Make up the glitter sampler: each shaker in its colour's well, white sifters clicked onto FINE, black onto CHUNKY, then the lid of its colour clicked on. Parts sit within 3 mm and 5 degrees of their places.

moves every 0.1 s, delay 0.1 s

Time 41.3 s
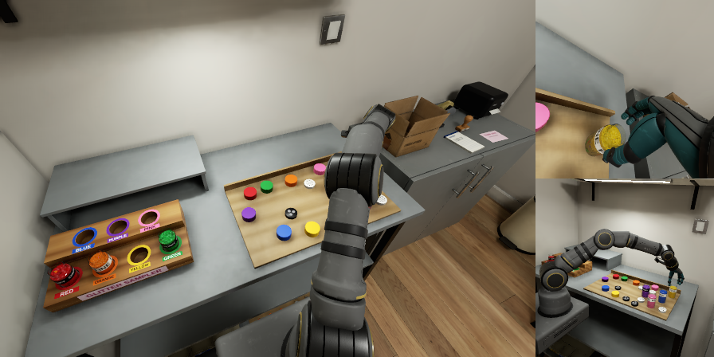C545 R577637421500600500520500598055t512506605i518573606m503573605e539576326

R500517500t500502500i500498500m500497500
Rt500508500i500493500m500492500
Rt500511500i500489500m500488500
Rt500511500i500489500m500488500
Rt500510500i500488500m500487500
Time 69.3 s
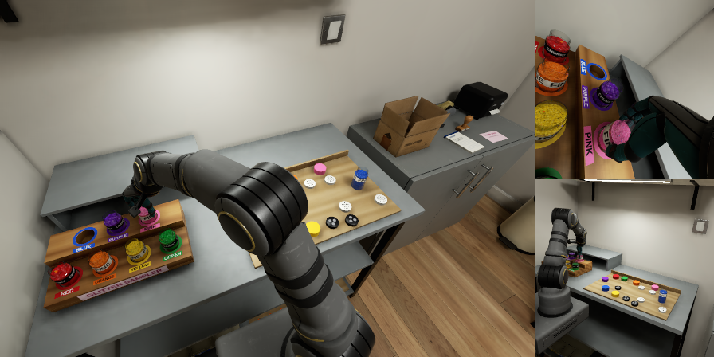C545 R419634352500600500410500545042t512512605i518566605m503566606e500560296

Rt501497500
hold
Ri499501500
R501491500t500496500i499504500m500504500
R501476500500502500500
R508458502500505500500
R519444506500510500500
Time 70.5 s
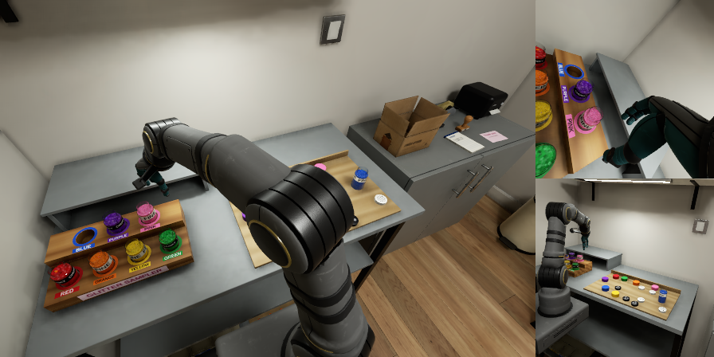C545 R438614357500600500422500563055t513506605i517573605m503573605e512553286

R587502524500520500500
R587506524500519500500
R586508524500519500500
R586509524499519500500
R586510525499519499500
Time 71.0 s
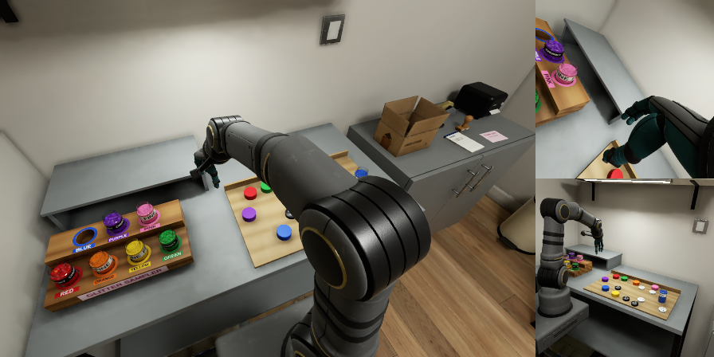C545 R470616366499600500440499580055t513506605i517573605m503573605e524550280

R586510525499519499500
R586510525500520499500
R586510525500520500500
R587510524500520500500
R587510525500520500500
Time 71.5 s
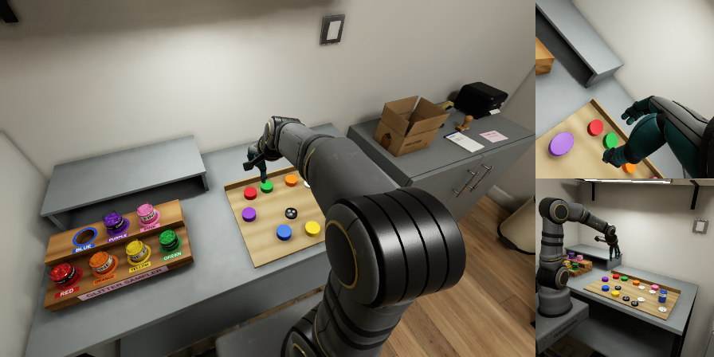C545 R501618375499600500461500592055t513506605i517573605m503573605e528548279

R587510525500519499500
R586510525500519499500
R586510524500519499500
R586510524500520499500e492507532
R586510524500520499500e492510538
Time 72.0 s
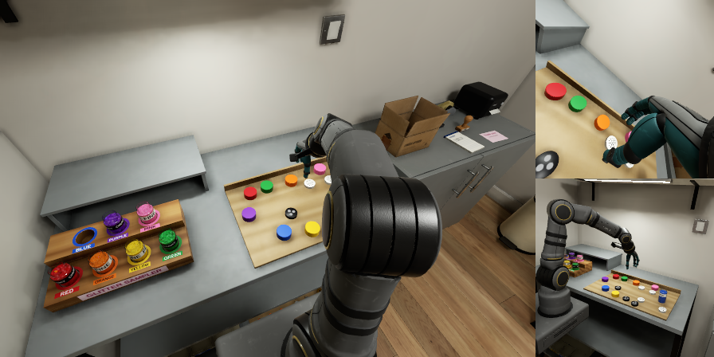C545 R533621385500600500485500599055t513506605i517573605m503573605e526549287

R586510525500520499500
R586510525501519499500
R584510524501519499500
R579511522501518500500
R568513519501516500500
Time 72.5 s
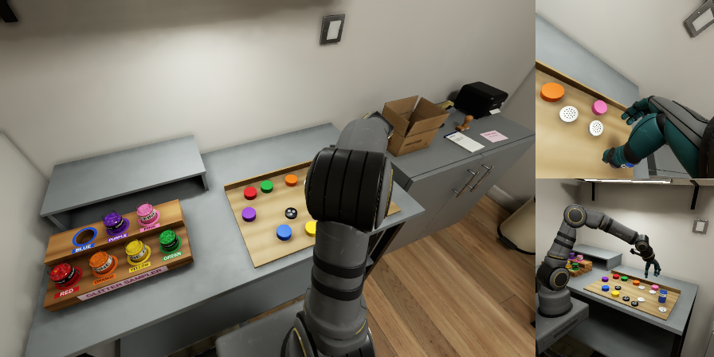C545 R565627393500600500511500599055t513506605i517573605m503573605e526557303

R553518515500513500500
R536518510500509500500
R520514506
hold
hold
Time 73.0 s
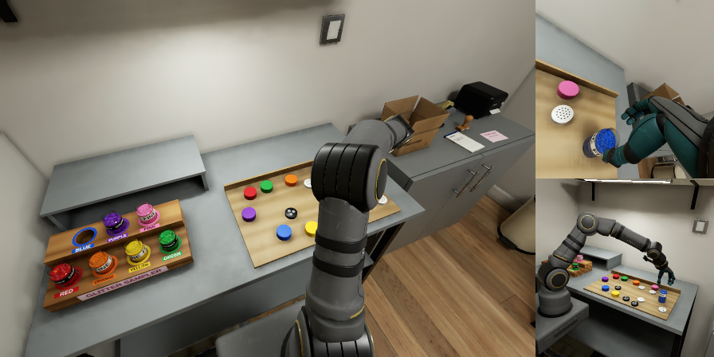C545 R579633397499600500523501597055t513506605i517573605m503573605e530563312

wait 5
R499499500
hold
hold
hold
R500511500
R500522500
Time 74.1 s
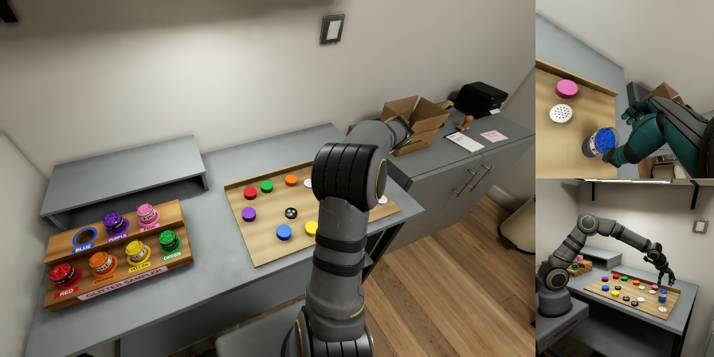C545 R579633397500600500523500597055t513506605i517573605m503573605e530563312

R500529500
R500530500
R500524500
R500518500t500503500i500498500m501497500
Rt500508500i500492500m501491500
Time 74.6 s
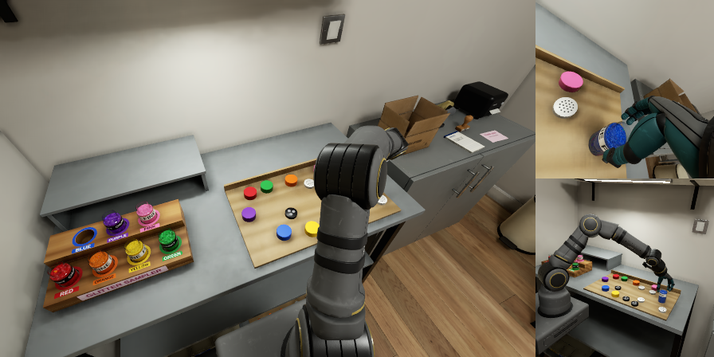C545 R579642397500600500523500597055t513506605i517573605m503573605e531564314

R499504500t500512500i500489500m500488500
Rt500511500i500488500m500488500
Rt500510500i500488500m500488500
Rt500502499i500499499m500499499
R499498500t501510498i500497499m500499498
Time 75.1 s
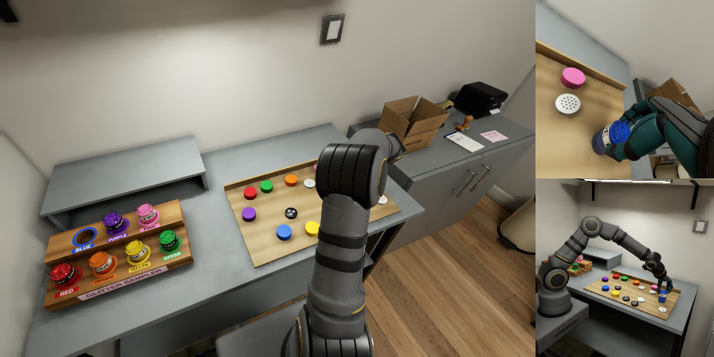C545 R579644397500600500523500597037t513512605i518561606m503561607e532565314

R493490498500499499500t501518497i500494498m500498498
R484479496500498499500t501517497i500491498m500495498
R465473490500494500500t501517497i500489498m500492498
R447471484500490500500i499488498
R431474479500486500500
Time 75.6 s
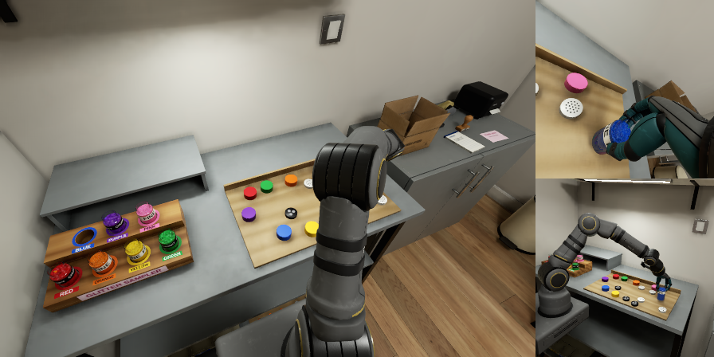C545 R573638395500600500520500598036t513515605i518562605m503563605e528560309

R422477476500484500500
R416480474500482500500
R415482474499482500500
R414483473499482501500
R414483473499482501500
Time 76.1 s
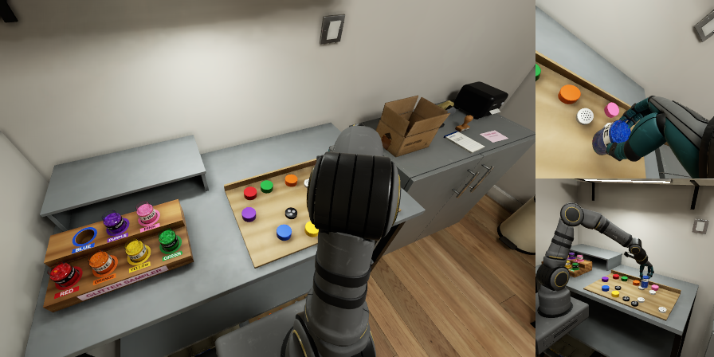C545 R545630386501600500500500600035t513514605i517562606m503562605e525552290

R413484473499482501500
R413484473500482500500
R413484474500482500500
R414485474500482500500
R414485474500482500500
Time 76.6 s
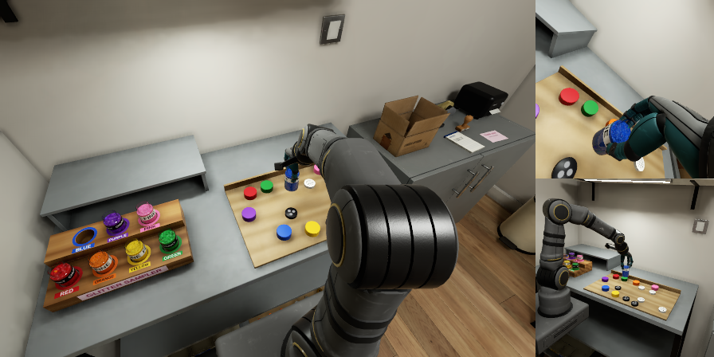C545 R512624377501600500477500597035t513514605i517562606m503562605e528550278

R414485473500482501500
R413485473500482501500
R413486473499482501500
R413487473499482500500t500517496
R413487474499482500500
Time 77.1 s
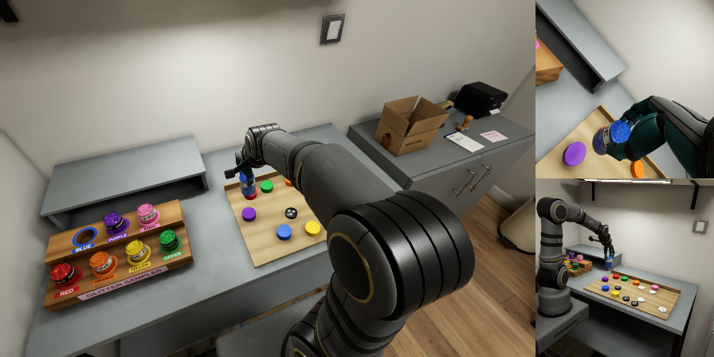C545 R480619367500600500455500589035t513514605i517562606m503562605e526550277

R414487474500482500500
R414487473500482501500
R413487473500483501500
R413488473500482501500
R413489473500482501500e460510515
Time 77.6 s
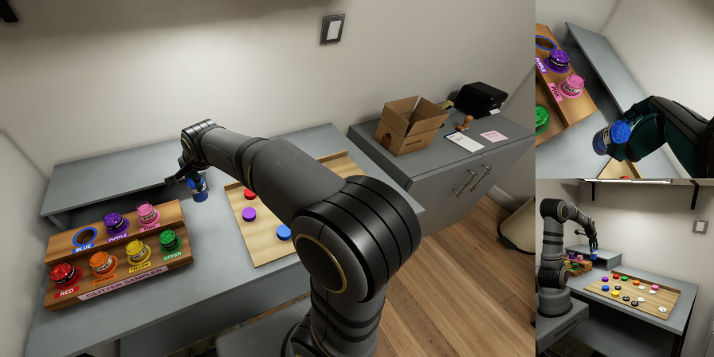C545 R448614357501600500436500577036t512514604i517562606m503562605e517551283

R413489473500482501500e457513515
R413490473500482501500
R413490473500483500500
R414492474500482500500
R414495474500482501500
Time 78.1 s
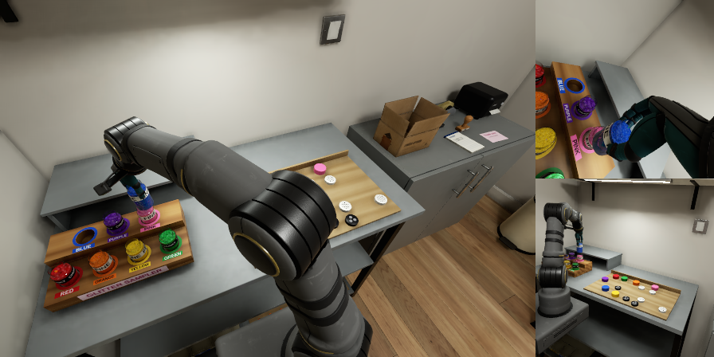C545 R416611347501600500421501561036t512514604i517562606m503562605e499558289

R415502474500482501500
R419510475500483501500
R434527479500484501500
R454541486500485501500
R474546493500488501500
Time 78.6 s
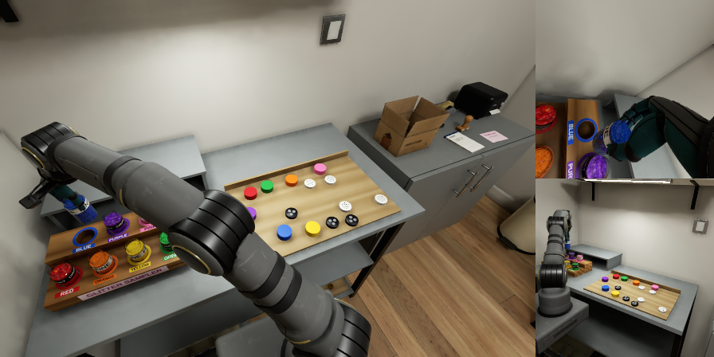C545 R386614338501600500409501542036t512514604i517562606m503562605e480576296

R488543497500491501500
R496530500
R500517500500497501500
hold
hold
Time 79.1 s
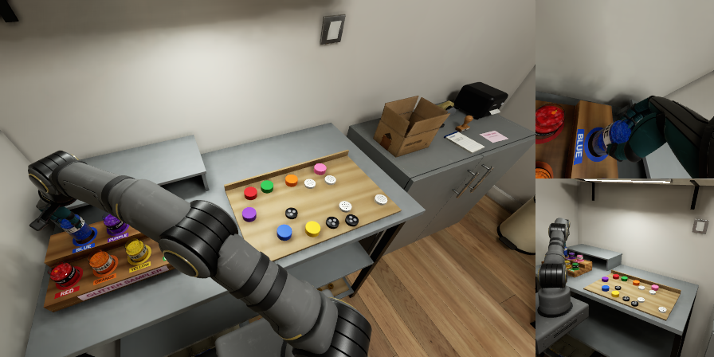C545 R381627337501600500405500532036t512514604i517562606m503562605e478579297

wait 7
R501499500
R501499499
R501500498
R501502499
R501507500
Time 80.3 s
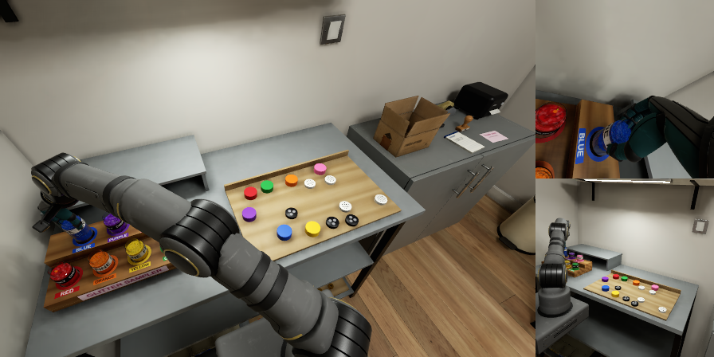C545 R381627336500600500405500532036t512514604i517562606m503562605e478579297

R501512500
R501515500
R501515500
R501513500t502518497m501493499
R501510501
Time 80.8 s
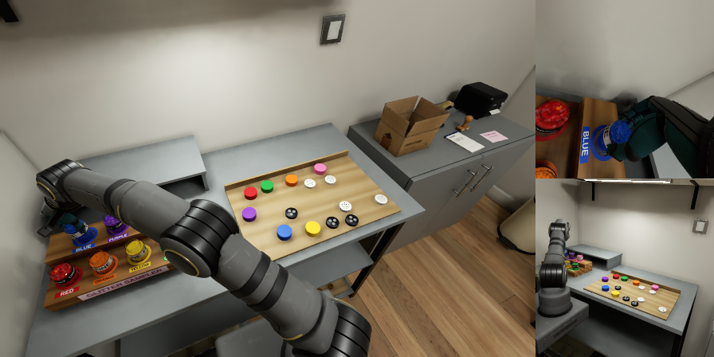C545 R381632336500600500405500532035t512514604i517562606m503562605e478579297

R501507501
hold
R501501500
hold
hold
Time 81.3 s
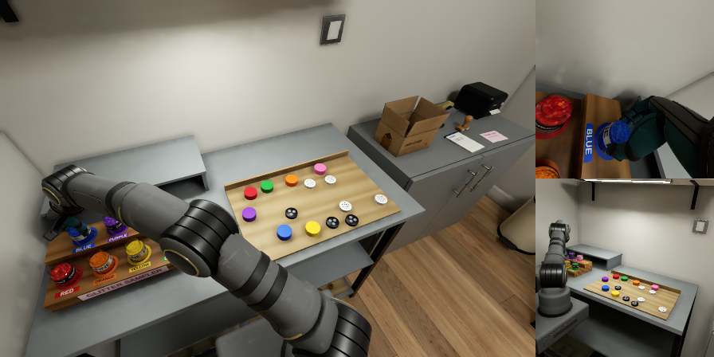C545 R381634336500600500405500532036t512514605i517562606m503563606e478579297

Rt501509499i500494499m500496499
Rt501500500i500499500m500499500
Rt500499500i500501500m500501500
Rt500499500i500502500m500502500
Rt500499500i500503500m500503500
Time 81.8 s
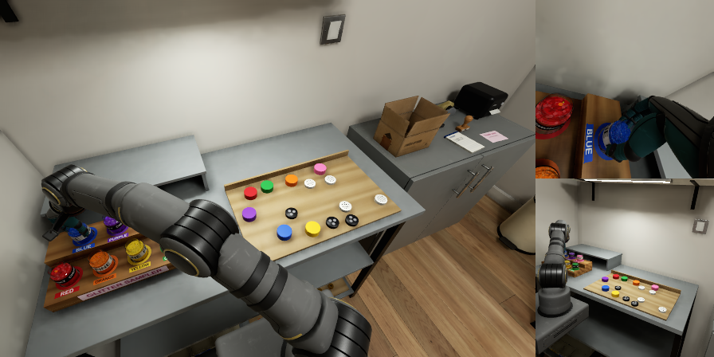C545 R381634336500600500405500532039t512512605i518563606m503564606e478579297

Rt500498500i500503500m500503500
Rt500496500i500505500m500505500
Rt500497500
Rt500499500
hold
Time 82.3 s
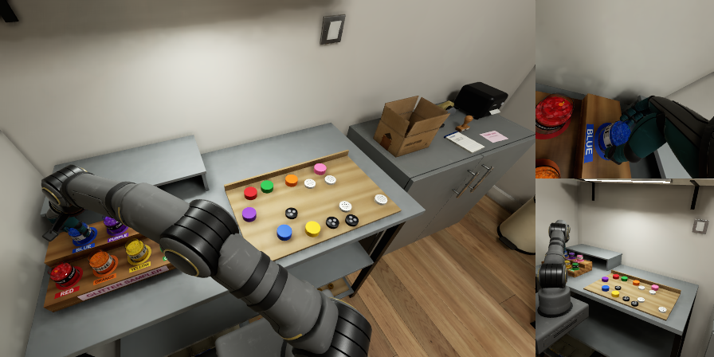C545 R381634336500600500405500532048t512509605i518569606m503569606e478579297

R501493501
R501481501
R501470501
R501463500
R501467500
R501477500m500500499
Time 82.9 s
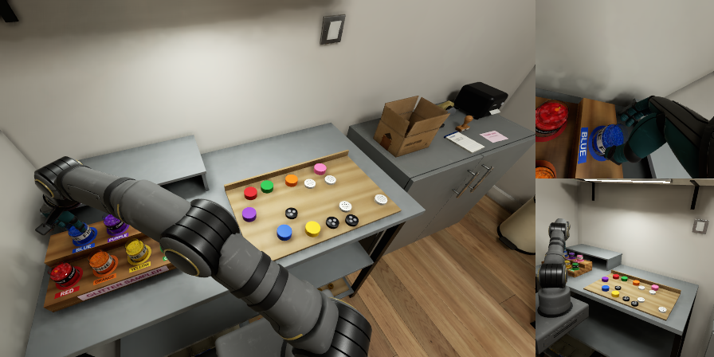C545 R381627336500600500405500532048t512509605i518569606m503570606e478579297

hold
hold
hold
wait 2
Rt500498500i499503500m500496499
Rt500492500i498510500m501483491
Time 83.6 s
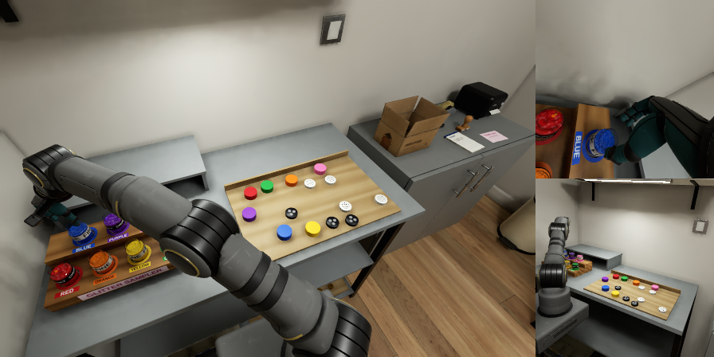C545 R381622336500600500405500532048t512509605i518570606m503569605e478579297

Rt500485500i496516500m501471476
Rt500483499i496516498m502472463
Rt500487498m501484467
hold
hold
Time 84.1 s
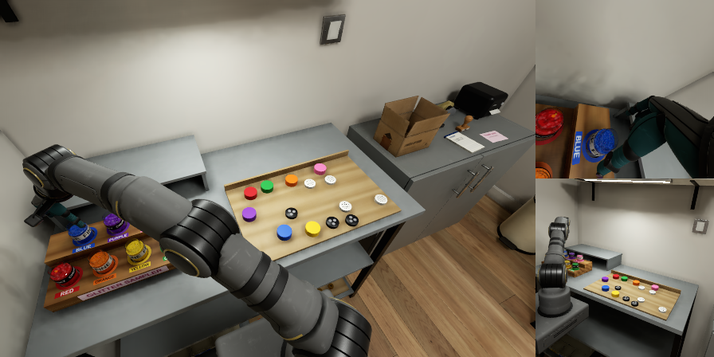C545 R381622336500600500405500532059t512491604i513588604m505537567e478579297

Ri500501500
R503499502t501502501i500493502
R516499507500501500500t501508501i500487501
R532499513500503500500t501511501i500485501
R552499521500507500500t500512501i500489500
R567499526500512500500i500496500
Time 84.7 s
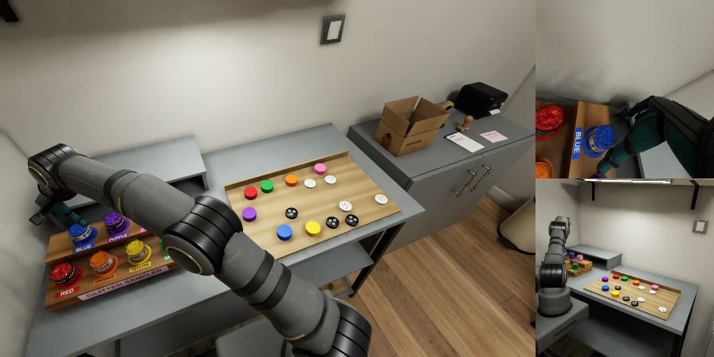C545 R386622338500600500406500533047t513497604i513575605m505537563e484572297

R578500530500515500500t500506499i500497500
R583501532500517500500t500503498
R585503533499517500500t500496500i500497500
R586504533499517499500t500503500i500492499m500500498
R586505533499517499500i499500500m500500499
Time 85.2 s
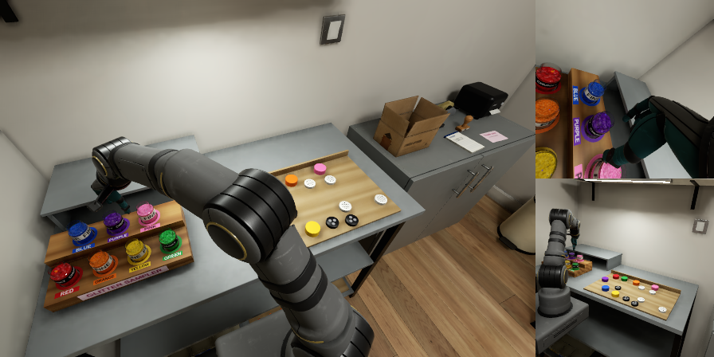C545 R414623349499600500414499551038t513503605i513570605m505537563e502558293

R586507533500518499500t500506500i500496500
R585508533500518499500t500498499i500504500m500500501
R585510533500518500500t499499500i500501500
R584511533499518500500t499500500i500504500
R584513533499517500500t500502500i500502500
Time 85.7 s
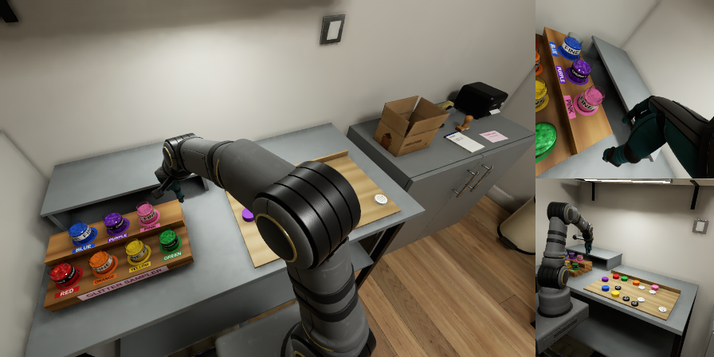C545 R445625361500600500427500569034t513506605i513569605m505537562e514553288

R584515533500517499500
R584516533500517499500
R584517533500518499500
R583518533500518500500
R583519533500518500500
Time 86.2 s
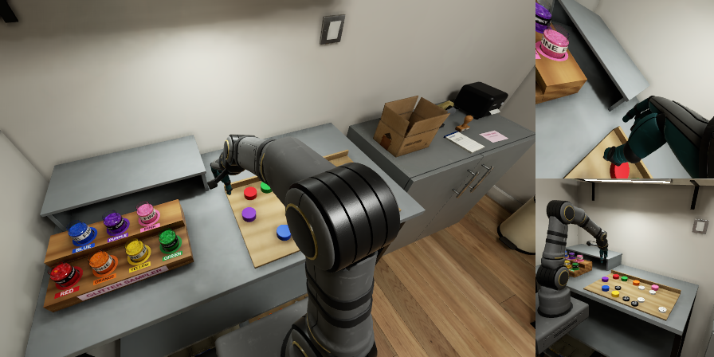C545 R476631373500600500444500583033t513508605i513571605m505537563e520552288

R583519533500517500500
R583519533500517499500
R583519533500517499500
R583519533500518499500
R583518533500518500500e507511530
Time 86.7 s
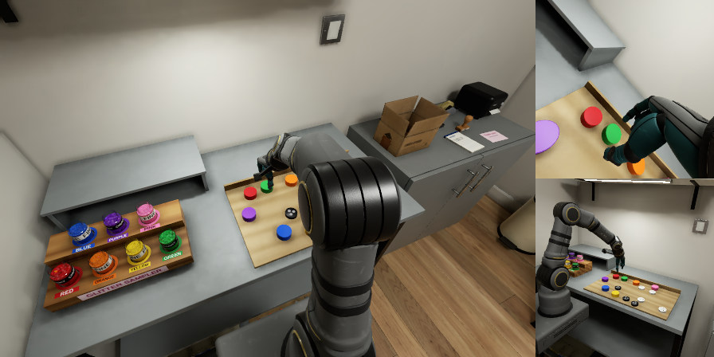C545 R506638385500600500464500593033t513508605i513571605m505537563e523554295

R579517531500517500500
R573516528500515500500
R559518523501513500500
R544520517501510499500
R527517510
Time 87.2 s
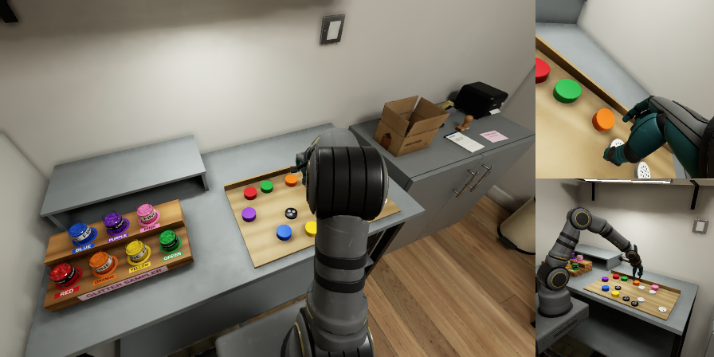C545 R533643396499600499482500598033t513508605i513571605m505537563e527556306

R514511505
R506505502500502500500
R502501501
hold
hold
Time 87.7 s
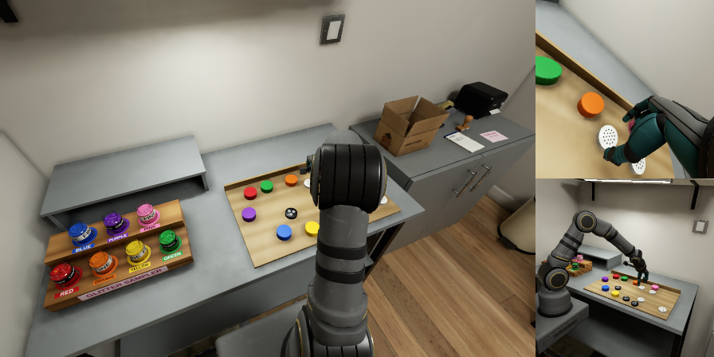C545 R538646398500600500487500599033t513508605i513571605m505537563e527558309

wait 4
R499500500
hold
hold
R499511500
R500521500
R500525500
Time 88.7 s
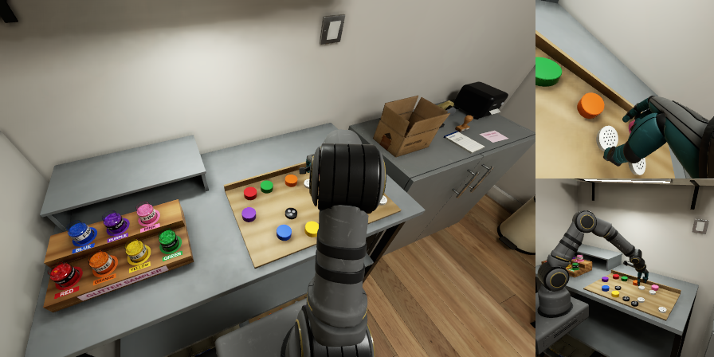C545 R537647398500600500487500599033t513508605i513571605m505537563e528558309

R500522501
hold
R500507500t500502500i500497500
Rt500508500i500491500
R500500500t500511500i500488500
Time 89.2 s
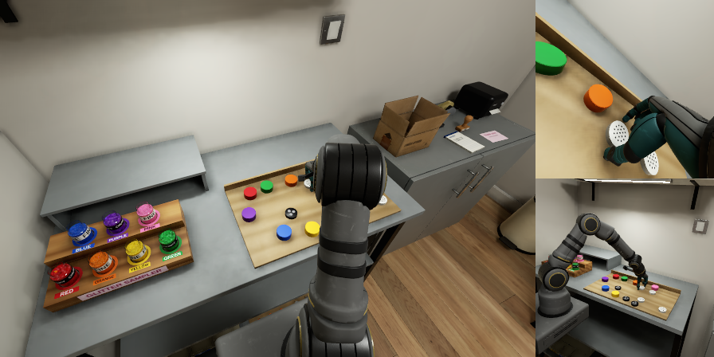C545 R537654398500600500487500599032t513509605i513569605m505537563e529560312

Rt500511500i500488500
Rt500511500i500489500
Rt500502499i500497499
R499499500t500507498i501492498m500500498
R495490498500499500500t501512497i502487496m500500497
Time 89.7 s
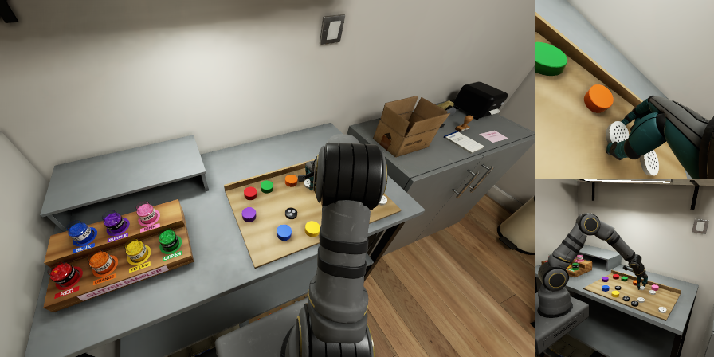C545 R537653399500600500487500599022t513515605i512561605m505537562e530560312

R487479495500498500500t501513497
R470471489500493500500t501515497i502486497m500500497
R453469482500489500500m500500497
R438472476500485500500
R428475473500483500500m500500497
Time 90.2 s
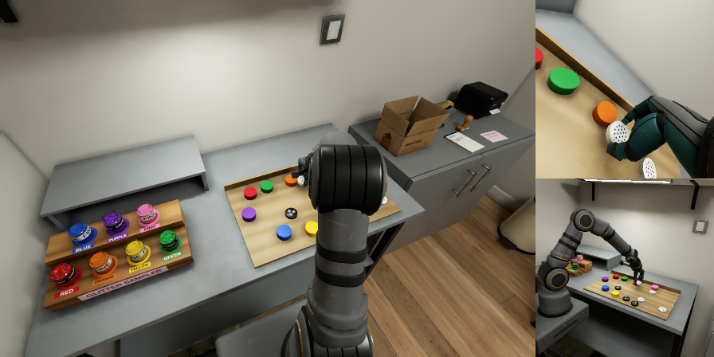C545 R526645394500600500479500598021t513516604i513561605m505537557e525555304

R424477471500482500500
R421479470499481500500
R421480469499481500500m500500498
R420481469499481500500
R420482469500481500500
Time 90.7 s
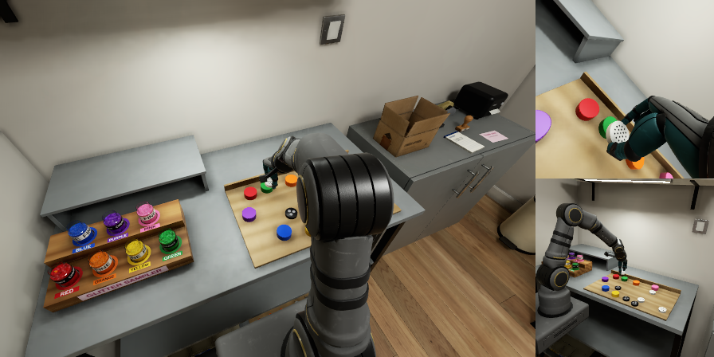C545 R498637383500600500456500590021t513516604i513561605m505537554e521551294

R420483469500480501500m500501498
R420483469500480501500
R420483469499480501500
R420482469500481500500
R419483469500481500500
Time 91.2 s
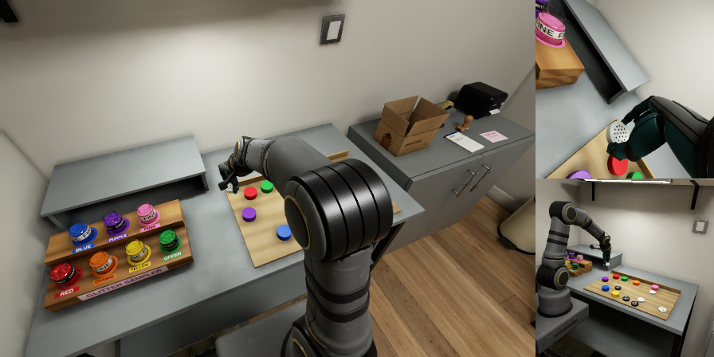C545 R468633371500600500436500577021t513516604i513561605m505538552e518552289

R419483469500481500500
R420483469500481500500
R420483469500481501500
R422483469500481501500
R427485471500483501500
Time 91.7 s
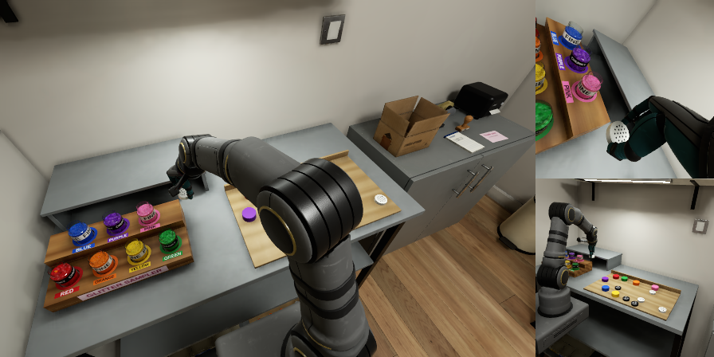C545 R439626360500600500419500559021t513516604i513561605m505538552e510554291

R435488475499484500500
R449496480500488500500
R463504486500490501500
R478507491500494501500
hold
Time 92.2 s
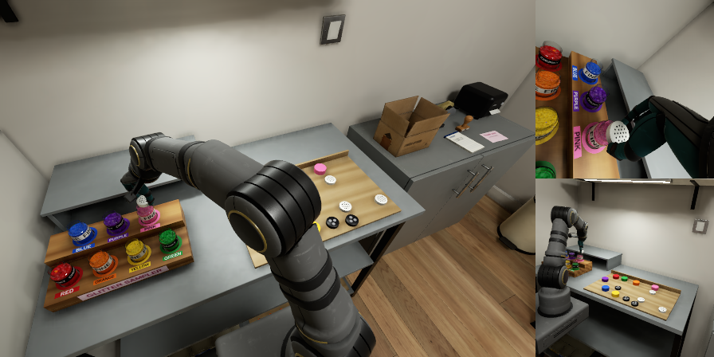C545 R419625353500600500411500545021t513516604i513561605m505538552e502558295

hold
hold
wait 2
Rt502514498
hold
R502499501
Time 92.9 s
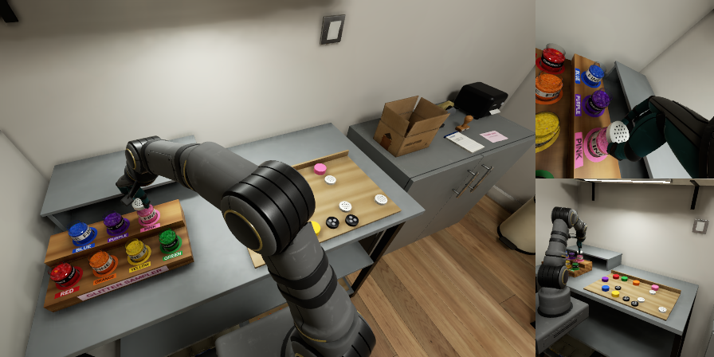C545 R418626352500600500410500544021t513516604i513561605m505538552e502559295

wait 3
R501500501
hold
hold
R501500501
R501502501
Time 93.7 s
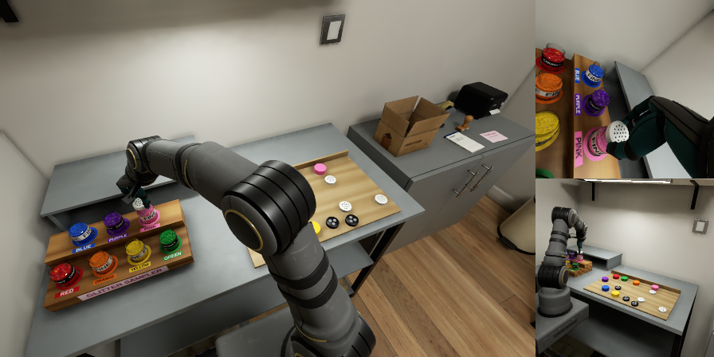C545 R419626352500600500410500544021t514516605i513561605m505538552e502559295

R501504501
R501506501e497501498
R501507500
R501507500
R501506500
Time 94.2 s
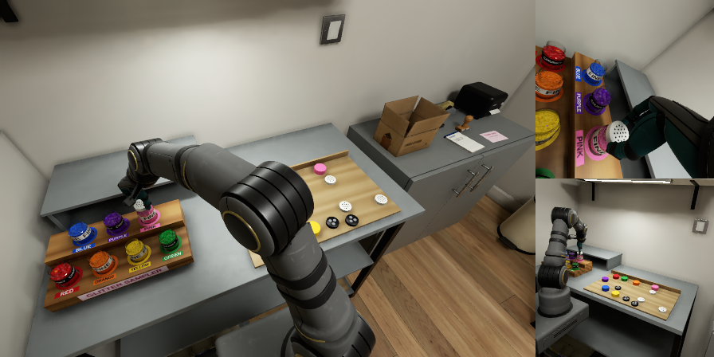C545 R419628352500600500410500544021t514516605i513561605m505538552e501559295

hold
hold
hold
R501500501t501513497i501487497
Rt500506499i500494499
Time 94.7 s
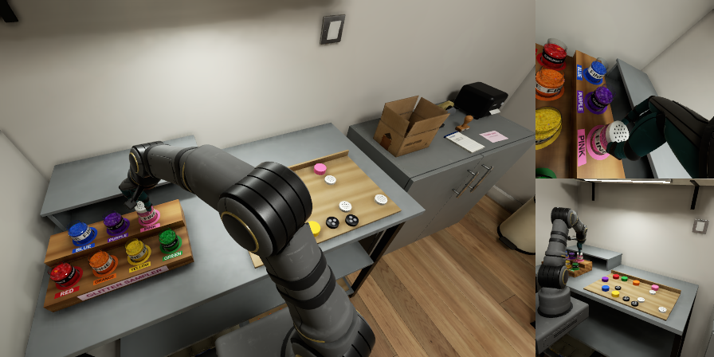C545 R419629352500600500410500544021t514516605i513561605m505538552e501559295

Rt500499500i500501500
Rt500499500
Rt500498500i501502500
Rt500498500i500502500
Rt500496500i500504500
Rt500497500i500504500m500499504
Rt500499500m500500505
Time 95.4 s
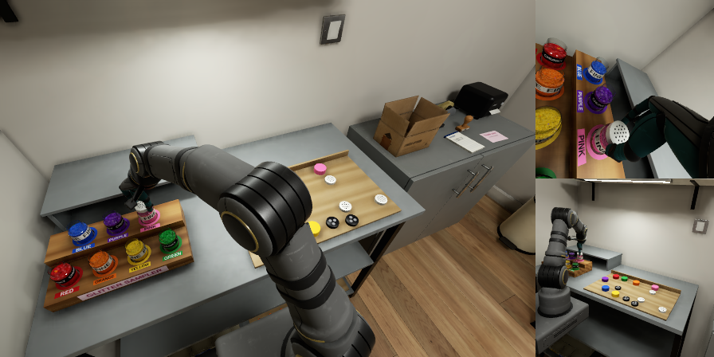C545 R419629352500600500410500544028t513511605i513565605m505538553e501559295

Rm500500505
Ri500501500m500500505
R501494501t500499500i500502500m500500505
R501487500m500499504
R503483500
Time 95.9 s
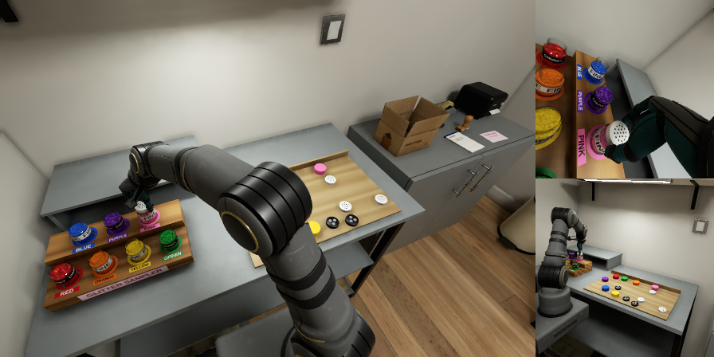C545 R419628352500600500410500544029t513511605i513568605m505537561e501559295

R505485498
R512491495
R520498491
R522502490
R518505492
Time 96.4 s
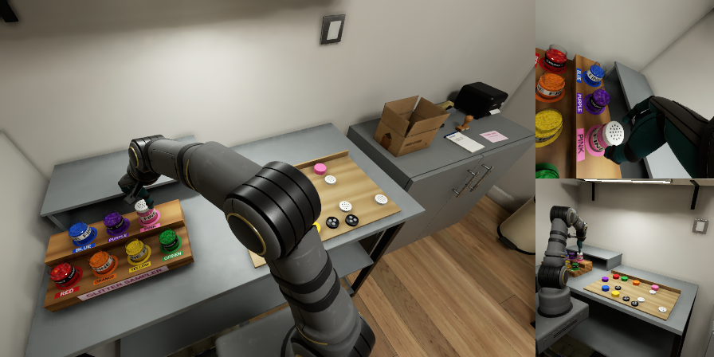C545 R422625351500600500410500544030t513510605i513569605m505536562e505556292

R510509495
R505514498
R502517500
R502519500
R501520501
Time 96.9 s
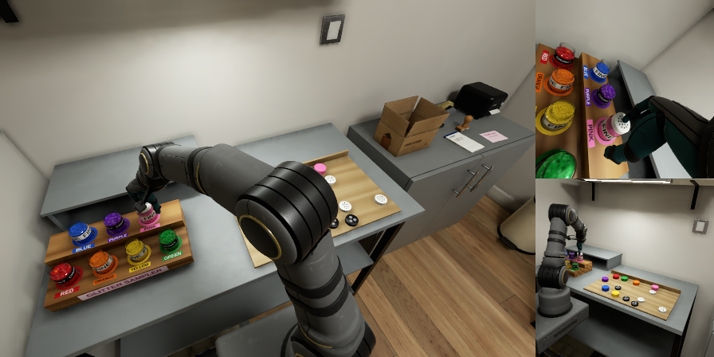C545 R425627349498600501410498544030t513510605i513569605m505536562e507555291

hold
R501518501
Rt499500500
Ri499501502
hold
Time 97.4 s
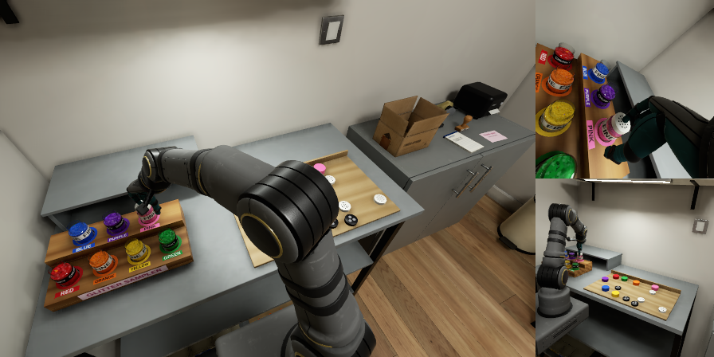C545 R424625349496600502410495543030t513510605i513569604m505536562e506553292

R502517501
R502509501
R502498501t500499500i500502501
R511492503t500498500i500503501
R523490505498501496500
